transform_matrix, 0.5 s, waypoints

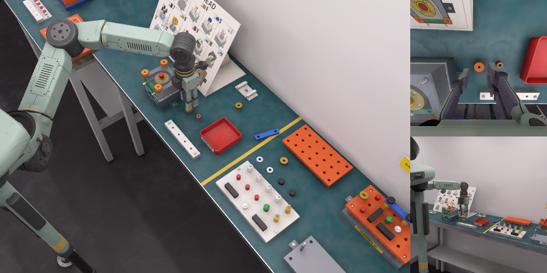R 716 -203 61, 0 0 -100, -31 -95 0, 36. Base. Camera 48 -783 1144, 44 34 -83, 58 -82 -3
matrix: 0.950 -0.311 -0.005 0.716 -0.311 -0.950 0.002 -0.203 -0.005 -0.001 -1.000 0.061; gripper: 0.036
base: 0.000 0.000 0.000

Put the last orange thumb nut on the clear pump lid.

matrix: 0.949 -0.315 -0.005 0.717 -0.315 -0.949 0.001 -0.205 -0.005 0.000 -1.000 0.047; gripper: 0.039
